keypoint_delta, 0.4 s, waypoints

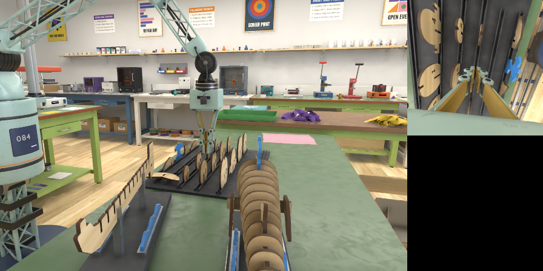R 13 296 1093, 0 100 0, -95 0 30, 5. Camera 363, 0 22 98, 100 0 0

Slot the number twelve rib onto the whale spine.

R500450500496500502504500498
